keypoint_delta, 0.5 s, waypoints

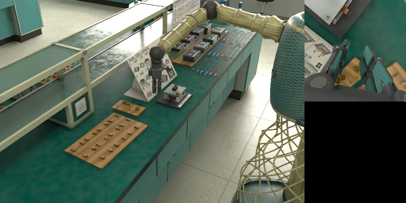R 24 969 1676, 0 100 0, -7 0 -100, 32. Base. Camera 1934, 0 53 85, 100 0 0

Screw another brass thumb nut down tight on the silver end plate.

R432504479457499483541499516 B500500500
